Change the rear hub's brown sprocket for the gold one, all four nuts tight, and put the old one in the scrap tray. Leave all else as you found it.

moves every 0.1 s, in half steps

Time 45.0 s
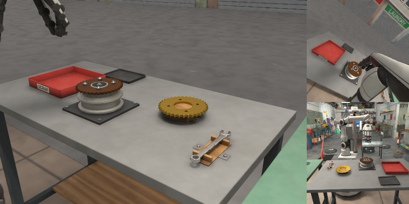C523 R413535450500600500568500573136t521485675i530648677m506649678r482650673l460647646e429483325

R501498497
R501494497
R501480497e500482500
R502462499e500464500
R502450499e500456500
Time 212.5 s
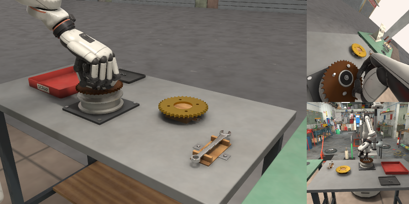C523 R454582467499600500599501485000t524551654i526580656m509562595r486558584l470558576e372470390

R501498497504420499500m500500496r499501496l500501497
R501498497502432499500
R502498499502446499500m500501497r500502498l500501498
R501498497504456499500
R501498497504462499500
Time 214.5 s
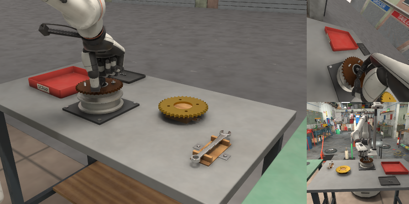C523 R456582468502600500510500600000t525551654i526580656m509564588r485561579l469560572e378471390

R501500502499430504500
R500500500499444504500
R502500499499466504500
R502500499
R502500499501498502500
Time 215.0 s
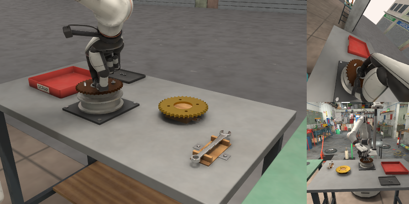C523 R455582468501600500461500592000t525551654i526580656m509564588r485561579l469560572e390473397

hold
hold
R500498500
R500496500t500502499i500498499
Rt500499500i500501500
R499496498500502500500
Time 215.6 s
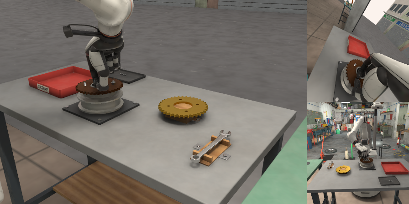C523 R456581468500600501461500592000t525550654i526580656m509564588r485561579l469560572e390473396

R499498498t500498500i500502500
R499500498500504500500t500497500i500502500
R499500498500520500500t500496500i499504500
R499498498500540500500i499505500m500499503r500499502l500499502
R499496496500560500500m500498509r500498506l501498505
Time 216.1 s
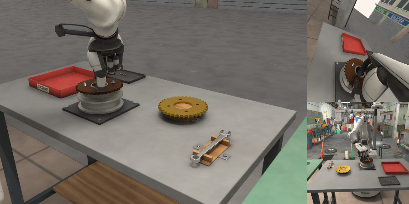C523 R456582468500600500482500598007t525546654i525586656m509563590r485560581l468559573e386472394

R499498496500574500500i500503500m500497511r501495507l502496506
R499498496501576497500m500498510r500498508l501499505
R499496496501570496500m500500507r500500505l500500505
R499496496501558496500m500502505r500501505l500500504
R499498496501550497500t499500500m500501503r500500503
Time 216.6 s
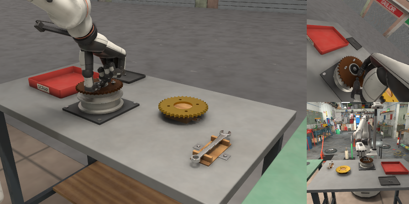C523 R456581467499600501544500590008t525546654i525588656m509562604r486558591l469556582e370470386

R497498497499542498500m500500502r500500503l501500502
R497498499499536498500r500499502l501500502
R500498500499532498500
R499498498499530498500l500499501
R497498499499528498500l500499501
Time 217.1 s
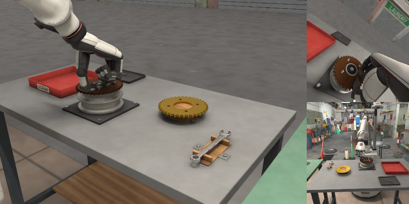C523 R455581467499600501571500571008t524546654i525588656m509561605r486557593l470556584e364470382

R498498501499526498500
R500500500499526498500
R499500498499526498500
R497500499498530501500
R497498499498532501500
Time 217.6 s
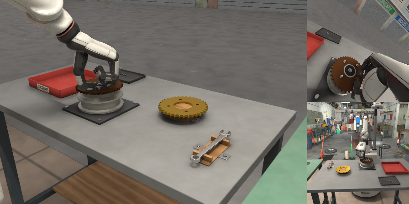C523 R455581467499600501587500549008t524546654i525588656m509561605r486557593l470555585e364470381

R499498498499538498500
R499500498499546498500
R499500498498556501500
R499500498498568501500
R497500499497580499500
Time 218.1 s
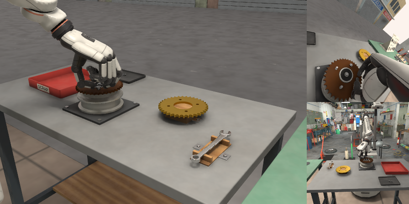C523 R455581467500600502600500498008t524546654i525588656m509561605r486557593l470555585e368470384

R496500499498590501500
R496500501496596501500
R496502501497600503500
R494504502497602503500
R496504501497604503500
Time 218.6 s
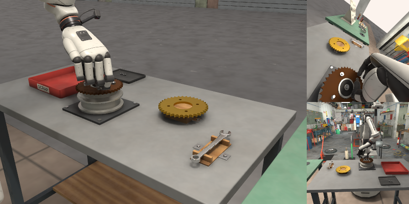C523 R454581467502600502565500424008t524546654i525588656m509561605r486557593l470555585e381473406

R496504501498602505500
R496502501499604504500
R497502503499604504500
R497502503499602504500
R499502503501590504500
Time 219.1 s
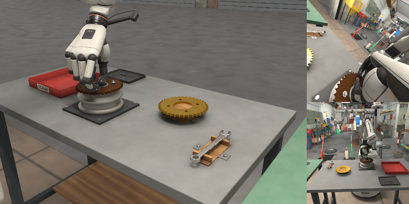C523 R454581468502600499465500406008t524546654i525588656m509561605r486557593l470555585e397484423

R498502501503570503500
R497500499503546503500
R497500499501518504500
hold
hold
hold
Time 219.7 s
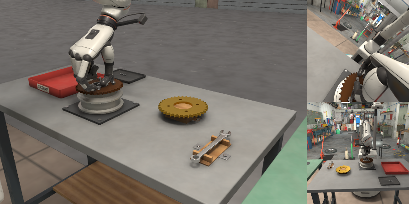C523 R454582468501600500440500420008t524546654i525588656m509561605r486557593l470555585e403487424

hold
Rt500502500i500498500
R499502498t500505500i500496500
hold
R499500498500498500500i500496500
Rt500502500i500496500
R497498499502496499500t500502500i500496500
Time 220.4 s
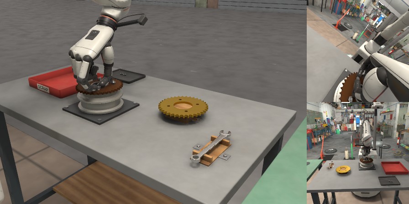C523 R454582468501600500441500419001t524550654i525583656m509561605r486557593l470555585e403487424

R499498498502478499500t500498500i500495500
R499498496500456500500t500500499i500499499
R499498496500430500500t501502499i501497498m500501497r500501497l501501497
R501500496500408500500t501506498i501495497m500500495r500500496l501501496
R501498496499398498500r500500496
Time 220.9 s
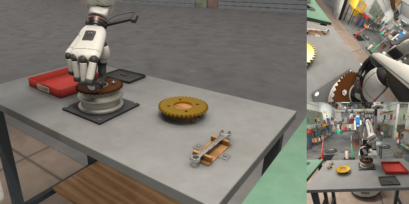C523 R453582468500600501488501401000t525551654i526581656m509562602r486557591l470556582e395482422

R501496496499396498500m500500495r500500496l501501496
R501496496499398498500i501495498m500500496r500500496
R502496495499396498500m500500496r500501496l501501497
R503498497501396497500t501505498m500500496r500501496l500501497
R503498497501398497500m500500496r500501496l500501497
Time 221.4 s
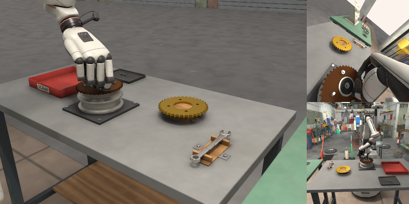C523 R454582467499600500570501428000t524551654i526580656m509562596r486557586l470557578e379472404

R503496497501400497500m500500496r499501496l500501497
R503498497502406499500m500501496r499501497l500501497
R502498499504412499500
R502498499504418499500m500502498r500502498l500501498
R501498497504432499500
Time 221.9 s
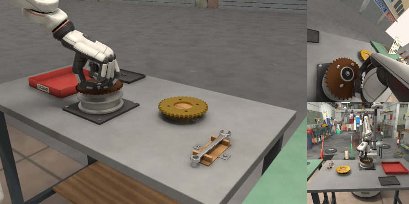C523 R455582467499600500598501518000t525551654i526581656m509563590r486559581l469559573e367470384

R502498499504446499500
R502498499504458499500m500500499r499502499
R502498499502464499500
R502498499502470499500
R502498499502474499500
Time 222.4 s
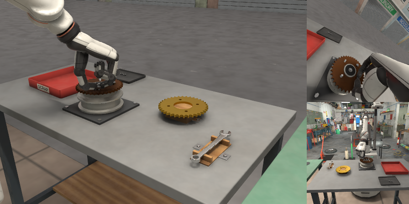C523 R455582467500600500583500556000t525551654i526580656m509564589r485561579l469560572e364470381

R502498499502476499500
R502498499502476499500
R502498499502476499500
R500500500500476500500
R500500500501474502500
